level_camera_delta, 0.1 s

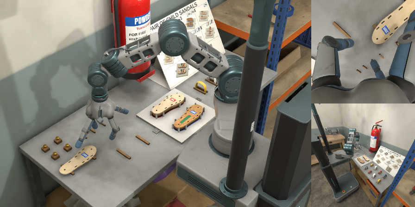R -194 1175 1272, 0 100 0, -76 0 65, 70, tips 0 -44 157, 124 0 138, 0 44 158, -124 0 138. Base. Camera 1263, 0 63 77, 100 0 0

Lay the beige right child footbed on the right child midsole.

R459507463500498501501t500500500i500500500m500500500r500500500 B500500500
